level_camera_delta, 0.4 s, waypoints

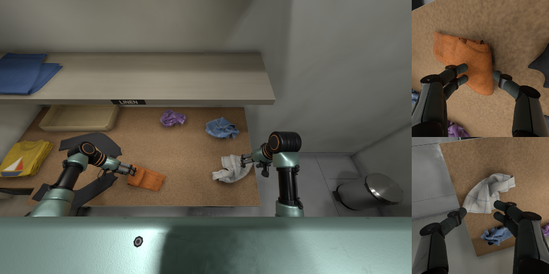R 202 646 260, -17 98 9, -98 -18 9, 49, tips 0 -34 146, 12 32 146, -12 32 146. L -394 772 266, 44 90 -5, -89 44 9, 44, tips 0 31 145, 12 -30 146, -12 -30 146. Base. Head 0 58. Camera 1618, 0 85 53, 100 0 0

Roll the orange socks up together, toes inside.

R500500500500500500500t500500500i500500500m500501500 L503516500500500500499t500500500i500500500m500500500 B500500500 E500500
